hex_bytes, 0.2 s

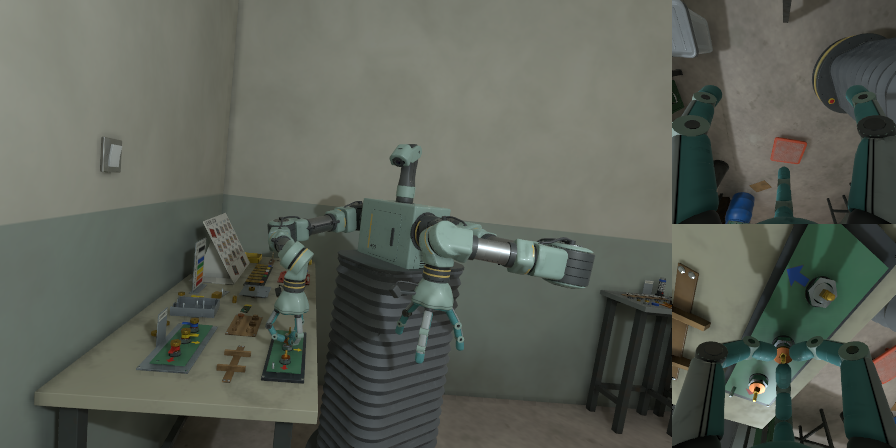R -83 451 995, 0 100 0, 100 0 7, 17, tips 0 -17 132, 14 7 132, -14 8 132. L 246 338 817, 0 100 0, -61 0 80, 142, tips 0 82 147, 71 -41 147, -71 -41 147. Base. Camera 488, 1 11 99, 99 -11 0

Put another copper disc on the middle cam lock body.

7F87FC841800800800FC4800800800800800800800800800800800800800800800000800800800800800800800800800800800800
